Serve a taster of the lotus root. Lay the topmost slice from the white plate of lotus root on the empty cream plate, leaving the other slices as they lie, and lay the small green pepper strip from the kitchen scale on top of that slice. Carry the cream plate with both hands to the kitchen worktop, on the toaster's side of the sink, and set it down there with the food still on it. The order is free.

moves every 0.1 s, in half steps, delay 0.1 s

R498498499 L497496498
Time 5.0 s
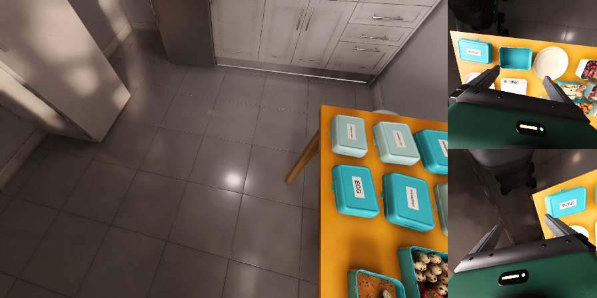C562 R503616000500600500536500593110e441503000 L543600066500600500536500593110e474502040

hold
Re504502491
Re504502483
R497496498
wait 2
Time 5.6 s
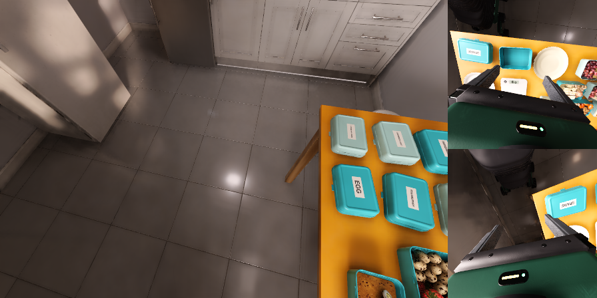C562 R503616000500600500536500593110e442503000 L543600065500600500536500593110e474503040

hold
B500502500
B500508499
R497498500 L499498502 B500516499
B500525499
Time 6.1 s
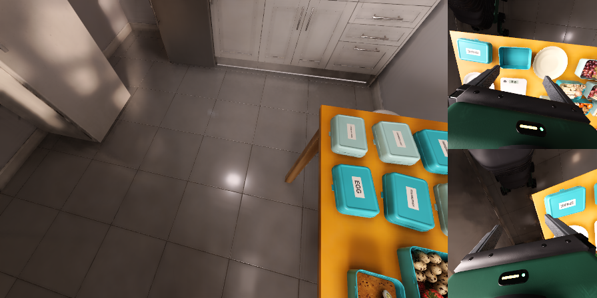C562 R503616000500600500536500593110e442503000 L543599066500600500536500593110e475503041

B500535498
B500543497
B500549496
B501554496
B501559496
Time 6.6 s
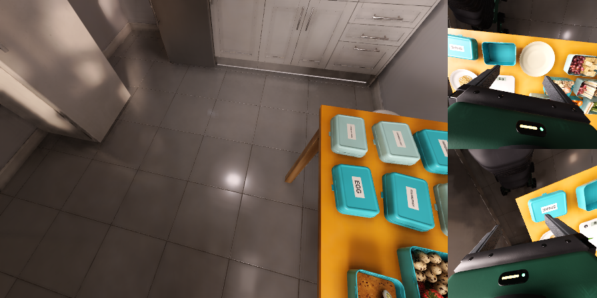C562 R512616000500600500537500593110e449503000 L553600087500600500537500593110e483503060

B500563496
B500566496
B500567495
B500567495
B501566496
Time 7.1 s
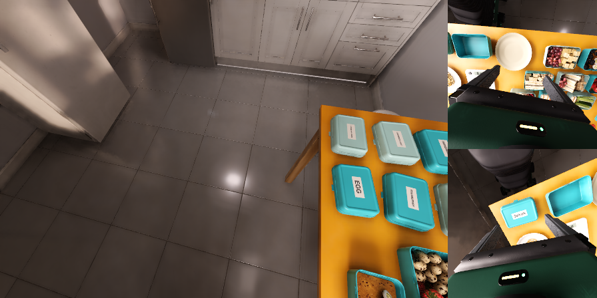C562 R525616013500600500539500592110e462503000 L568600118500600500539500592110e497503091

B501563496
B500559496
B500554496
B500548497
B500540498
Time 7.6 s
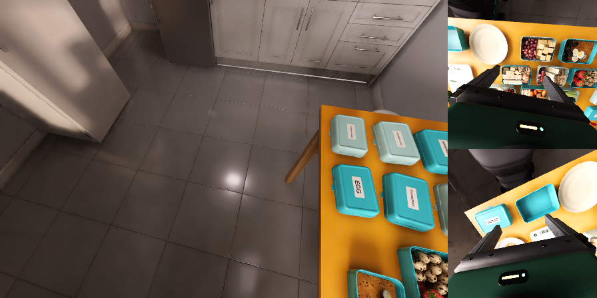C562 R537616041500600500540501592110e474503023 L581600145500600500540500592110e512503121

B500533498
B500525498
B500516499
hold
hold
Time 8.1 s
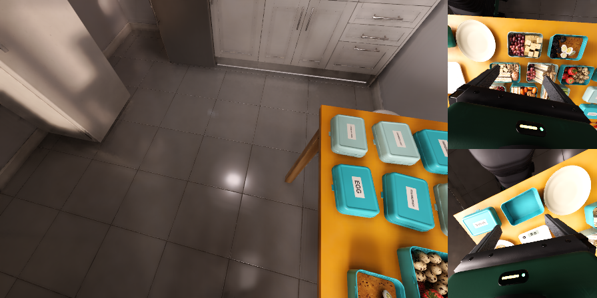C562 R544616056500600500541501591110e480503038 L589600160500600500541501591110e518502136

hold
hold
hold
hold
hold
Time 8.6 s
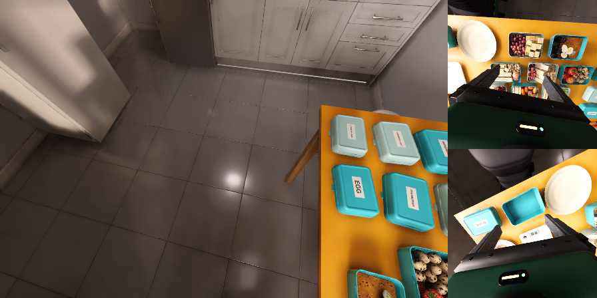C562 R543616054500600500541500591110e481503038 L588599158500600500541500591110e518502136

hold
hold
hold
R500498493500496500500 L498498489500504500500
R506502485500492500494 L499502477500508500491
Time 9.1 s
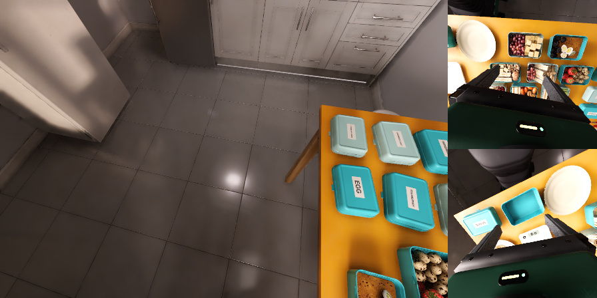C562 R543616055500600500540500591110e481503038 L588600159500600500541500591110e519503136

R512506472500484500500 L500510458500514500500
R519508459500476500489 L502514438500520500482
R523510450501470498500 L503518416500526500500
R525514447501468498495 L505522403500532500490
R526512445500466500500 L502524396500534500500
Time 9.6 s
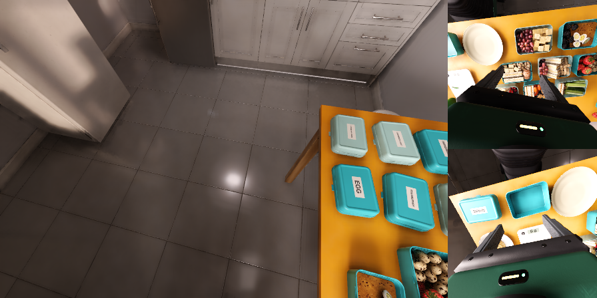C562 R548619045500600500521500598094e485505035 L590604143499600500557500582085e519502133

R526514445500466500494 L504526397498534499490
R528514444498468499500 L505526396498534499500
R528512446498468499495 L505524396498536499490
R526512445498466499500 L503524395500536500500
R526512445501466498495 L503526395498534499490
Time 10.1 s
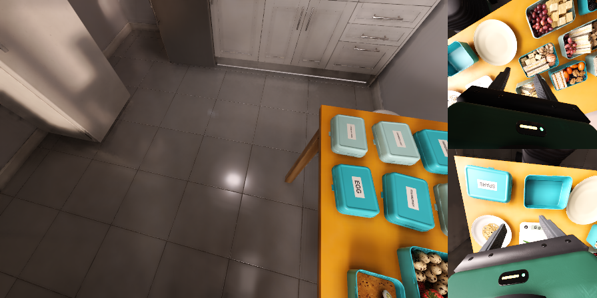C562 R556623031499600500489500599083e491510027 L591612116499600500580500560061e523504127

R526514445501466498500 L503526395498534499500
R526514445498466499494 L505524396500536497490
R526512445498466499500 L505526396500536497500
R526512445501468498495 L505526396498534499490
R526512445501468498500 L505526396500534500500
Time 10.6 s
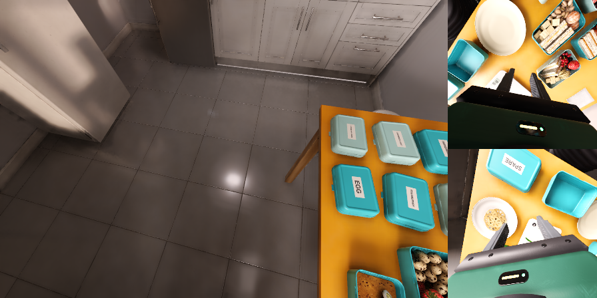C562 R564627016499600500458500591067e497517019 L593620087500600500595500530035e532510118

R528514446498466499495 L505526396500534500490
R528514446498466499500 L505526396498536499500
R526514445498468499500 L505526396498536499500
R527514448500468497500 L505524396498534499500
R526518450501466498500 L504526397498534499500
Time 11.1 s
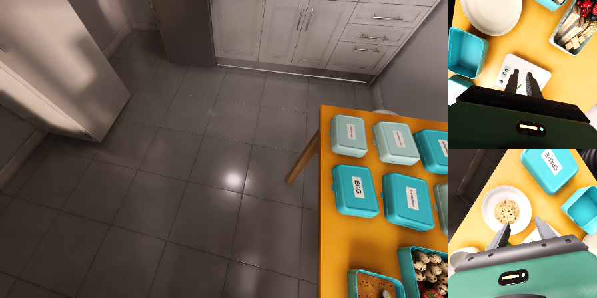C562 R572632001499600500432499574062e503526010 L595628059499600501600501498021e541521105

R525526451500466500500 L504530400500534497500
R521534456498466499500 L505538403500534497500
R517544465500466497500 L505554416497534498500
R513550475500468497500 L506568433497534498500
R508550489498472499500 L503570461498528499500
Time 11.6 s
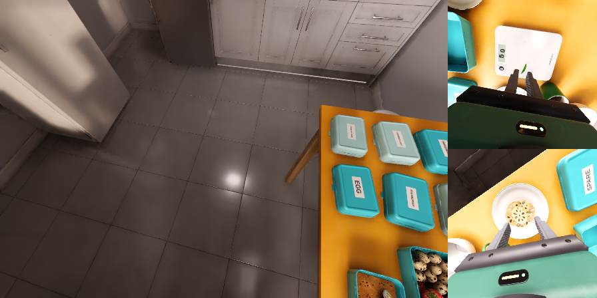C562 R578640000499600501414499551062e508539002 L596638035499600501595501470021e547540089

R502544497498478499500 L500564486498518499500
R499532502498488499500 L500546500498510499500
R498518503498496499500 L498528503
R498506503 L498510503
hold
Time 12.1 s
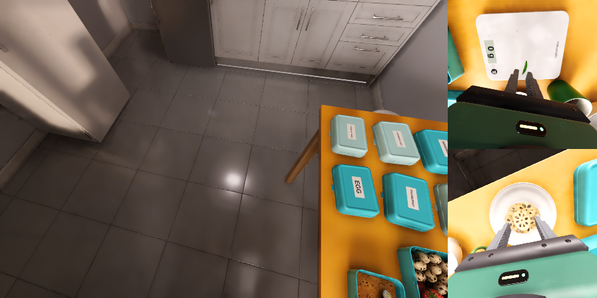C562 R579652000499600500407499536062e511546000 L597653030499600500589501455021e549553084

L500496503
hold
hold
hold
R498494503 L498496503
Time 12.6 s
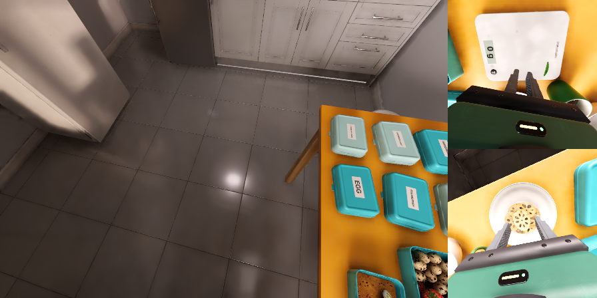C562 R579652000500600500407500536062e511546000 L597653030500600500589500455021e550553084

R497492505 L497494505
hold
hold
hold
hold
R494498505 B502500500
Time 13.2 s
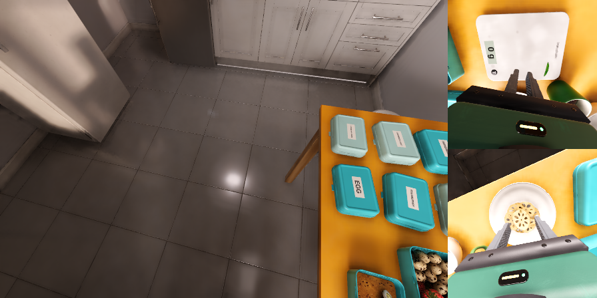C562 R579651000500600500407500536062e510546000 L597653030500600500589500455021e550553084

R487496508 B506500500
R482496512 B509499500
R481500513 B511498500
R478498514 B512498500
R475496514 B513498500
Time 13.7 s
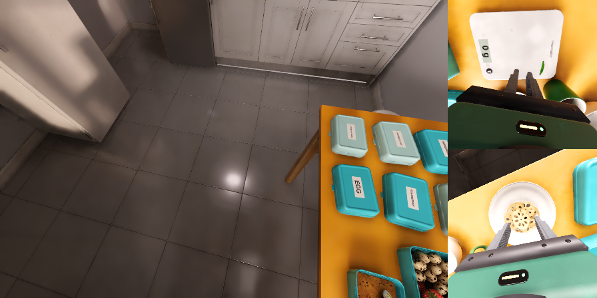C562 R579651000500600500407500536062e512542000 L601653028500600500589500455021e553553083

R475496514 B512498500
R478498514 B510498500
R482496512 B508499500
B505500500
hold
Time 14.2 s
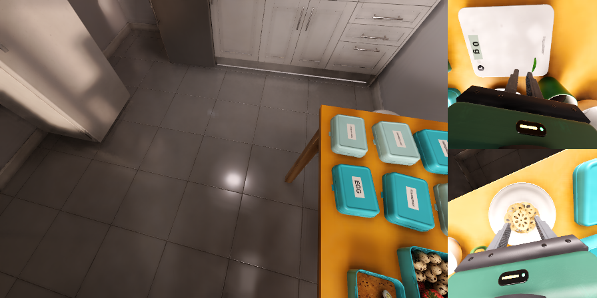C562 R579651000500600500407500536062e515537000 L605653025500600500589500455021e558553079

hold
hold
R498496503
hold
hold
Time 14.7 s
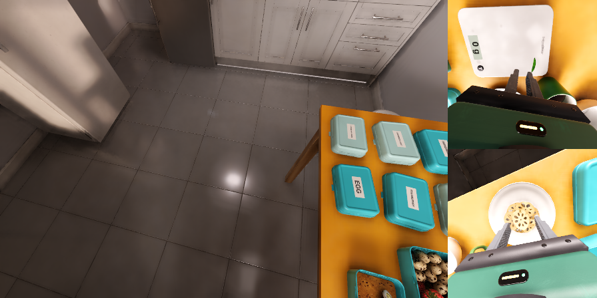C562 R578651000500600500407500536062e515537000 L605653025500600500589500455021e558553079

hold
R499504502500498500500 L507500505500498500500
R502514501500494500500 L515506506500494500500
R503530502500492500500 L531518507500490500500
R505540503498490499500 L540526509500488500500
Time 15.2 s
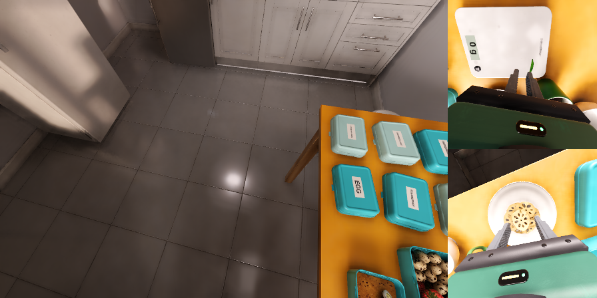C562 R579654000500600500406499534062e515538000 L608654025500600500591501458021e559555079

R503536502498492499500 L533528509498492499500
R502526501 L517526507
R497516500 L504518505
R497508500 L499512502
R499504502
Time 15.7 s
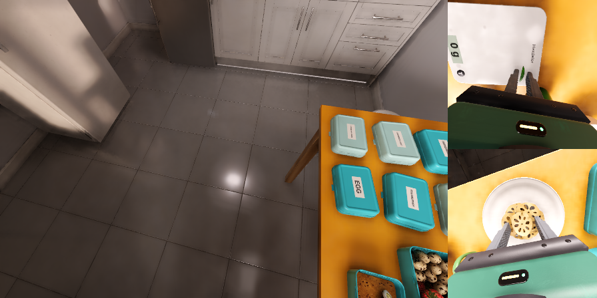C562 R580662000500600500404500530062e518544000 L614661027500600500593500462021e560566078

R499500502
hold
hold
hold
hold
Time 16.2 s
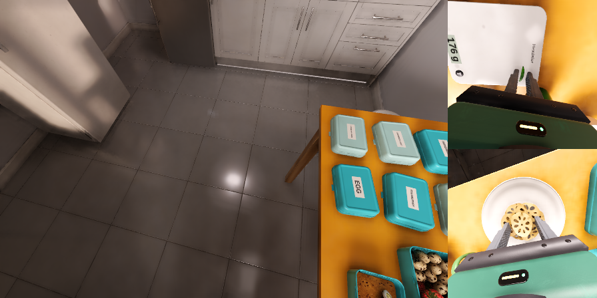C562 R580663000500600500404500530062e519545000 L614662026500600500593500462020e560567078

R498498499
hold
hold
hold
hold
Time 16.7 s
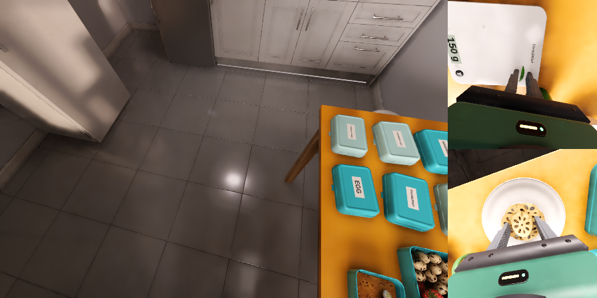C562 R580663000500600500404500530062e519545000 L614662026500600500593500462020e560567078

hold
hold
R499496502500500500473 L498498503500500500480
hold
hold
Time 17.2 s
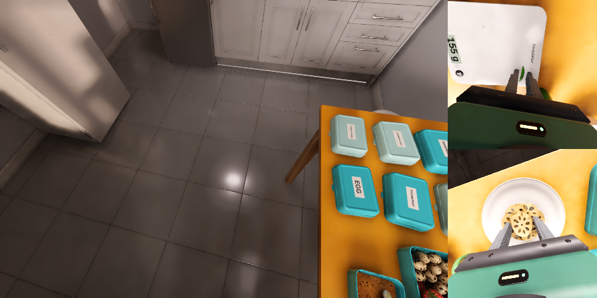C562 R580663000500600500404500530056e519545000 L614662026500600500593500462020e560567078

hold
hold
hold
hold
hold
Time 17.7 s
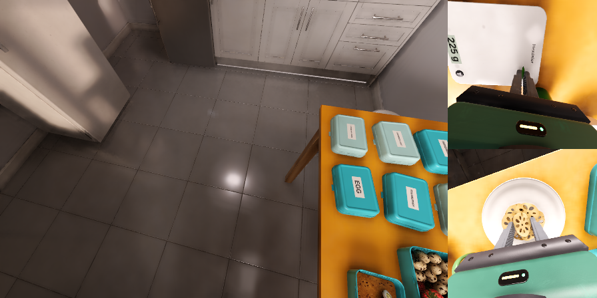C562 R580662000500600500404500530040e519545000 L614662026500600500593500462007e560567078

hold
hold
Re493514478
R499498502e483524458
Re481530455
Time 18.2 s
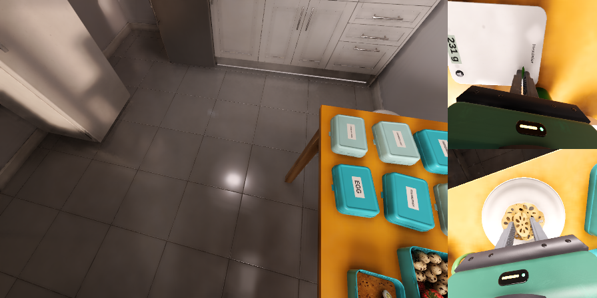C562 R580662000500600500404500529039e518546000 L614662026500600500593500462007e560567078

Re481538455
Re479544453
Re479548456
Re480552459
R499494502e483546468 L496496502
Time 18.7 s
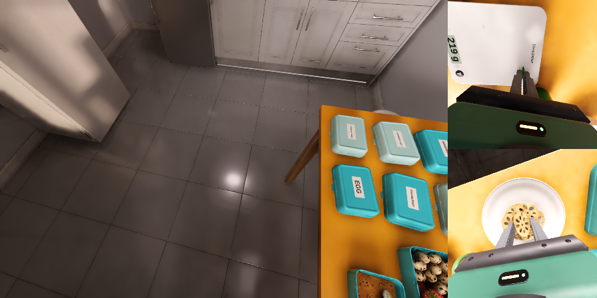C562 R580662000500600500404500529039e512555000 L614662026500600500593500462007e560567078

R499486502e490524483 L496488502
R498474503 L498474503
R498452503500502500500 L499452504500496500500
R498432510500506500500 L497432508500490500500
R494416525500514500500 L494410515500480500500
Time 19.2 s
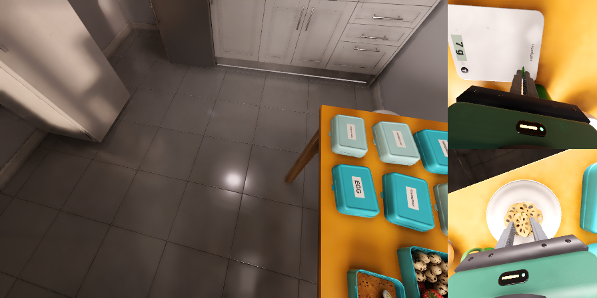C562 R580655000500600500405500531039e508557000 L614655026500600500593500464007e560563078

R490416549500520500500 L491406533500472500500
R482438581502522501500e501456523 L488422562500466500500
R479464603500524503500e510470527 L485448590500464503500
R479484610499526502500e519476533 L483474608500464503500
R481494611500526500500 L484490613500464503500
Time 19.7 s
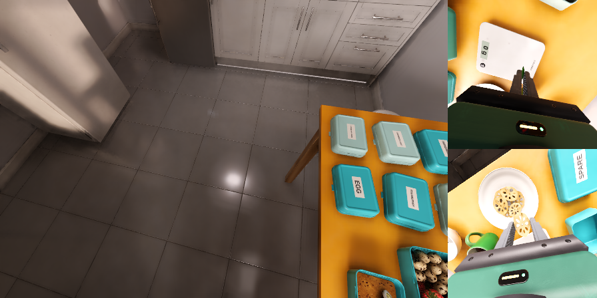C562 R576640007500600499413501549039e507544000 L612637041501600500600499492007e558540088

R478498612502524501500 L483496615500462503500
R476498610502524501500 L482496612502462501500
R476498610502524501500e528490547 L481498611502464501500
R478498612501524498500e529494550 L482498609502464501500
R478496612501524498500 L482498612502464501500
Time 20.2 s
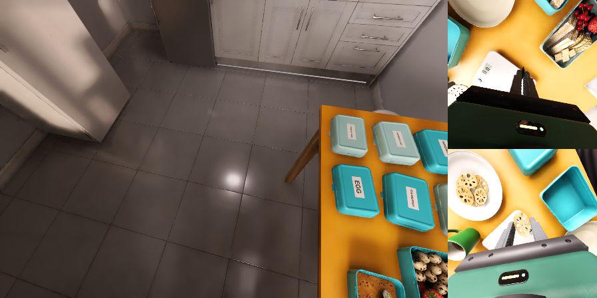C562 R571640034500600499425500566039e514538000 L608637068500600500597500522007e553523103

R476496610500526500500 L481496611500464500500
R477498609502526501500 L482496609500464500500
R477498609502524501500e527504563 L482498609502464501500
R477496609501524498500e524506566 L482498609502464501500
R477496609501524498500 L483496608500464500500
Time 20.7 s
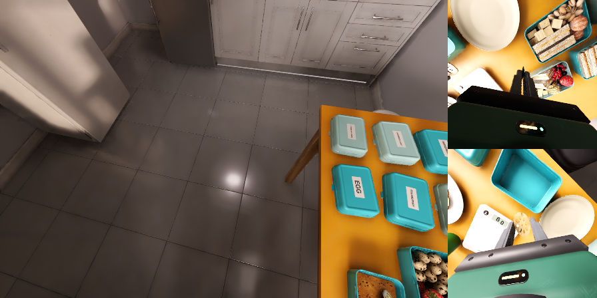C562 R565640067499600499444500583039e521536011 L603637101500600500582500557007e548515116

R477496609501524498500 L483496608500464500500
R476500608500526500500 L480496608502464501500
R477506606501524498500 L481496607502464501500
R479518593503522500500e515528569 L481498599502466501500
R484538565503518500500e516536550 L485496585500472500500
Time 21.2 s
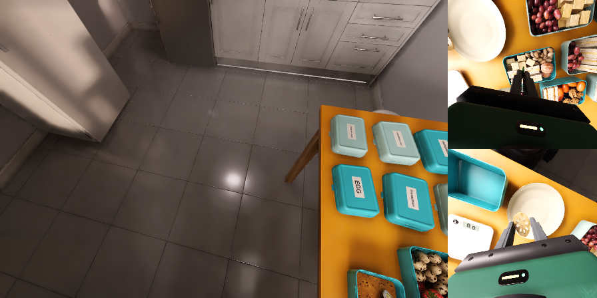C562 R560641093500600499463501593039e526538032 L599637127500600500562500579007e544512127

R490546535501512498500e513534534 L487496567500478500500
R496538512501506498500 L492496543502484501500
R497522500 L494496523503490500500
L496496509
hold
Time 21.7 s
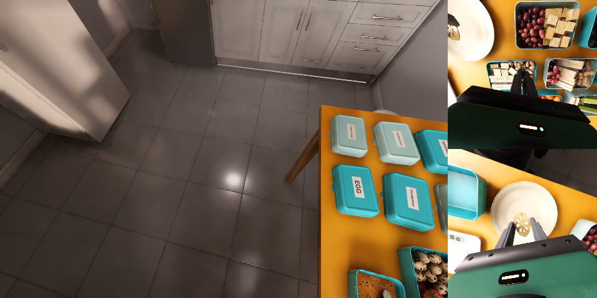C562 R558651103500600499472500596039e529545041 L597637143500600500545500589007e543512132

R498496499
hold
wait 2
L498496496
R497496498 L497496493
hold
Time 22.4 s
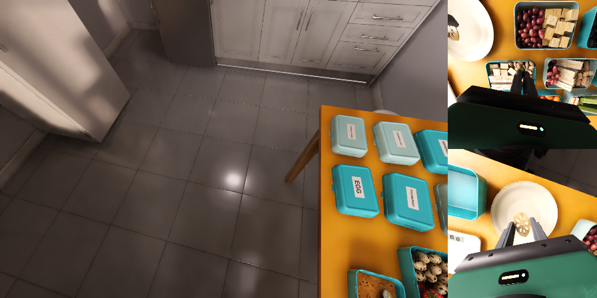C562 R558651103500600500472500596039e529545041 L597637143500600501545500589007e543512132

hold
R498500499
R497506500 L497496500500496500500
R496516502 L498498499500492500500
R498534503 L498498499500482500500
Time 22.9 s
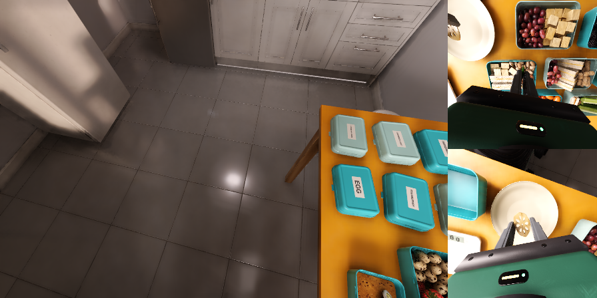C562 R558651103500600500472500596039e529546041 L597637143500600501545500589007e543512132

R499548504501500498500 L498498499500474500500
R499544502 L498500499498468499500
R497532500e508530499 L497500498498466499500
R498520499e508526496 L496498499500466500500
R498514499 L496498499500466500500
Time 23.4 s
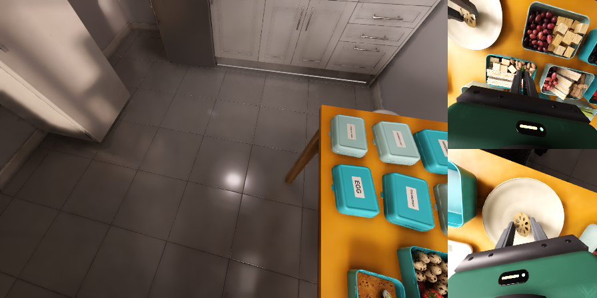C562 R558662104500600500472500596039e531552043 L597637143500600500522500598007e544512131

L498500499500468500500
R497500500500500500517 L498500499500472500500
L498498499500482500500
hold
R497496498
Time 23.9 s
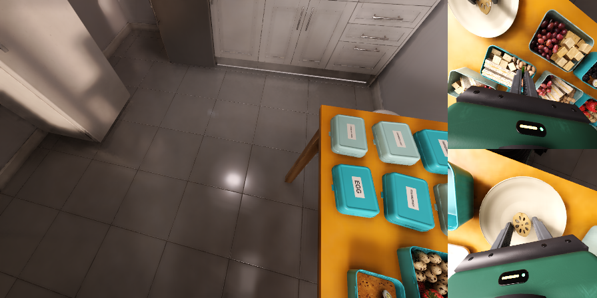C562 R558665104500600500472500596051e531554043 L597638143500600500496500600007e545513129

hold
hold
hold
R498490499
R498480499
R498464499506500502500
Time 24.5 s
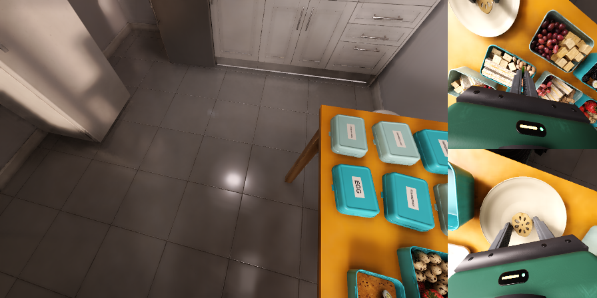C562 R558664104500600500472500596056e531554043 L597638143500600500495500600007e545513129

R497452498512500504460 L496496499
R502446487523500506460 L489496492
R506450475530500509460 L481496482501498498500
R509462460535500510474e498512391 L469498468501496498500
R510476451535500510500e494532383 L455498453500494500500
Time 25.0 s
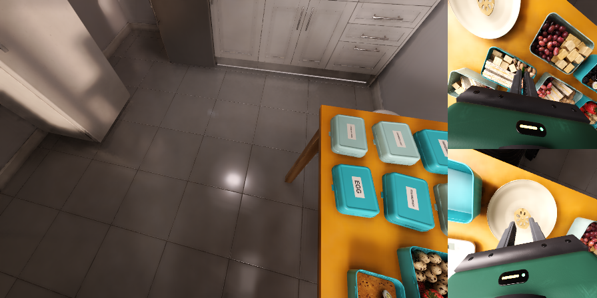C562 R559653101496599515472485595027e530548029 L595638142500600500494500600007e544512128

R512486448535500510500 L439498437499490502500
R512490448536500511500 L429500428500490500500
R512492448535500513500 L423500426500490500500
R514494446534500511500 L421500425499490502500
R512500448535500510500 L422504423499488502500
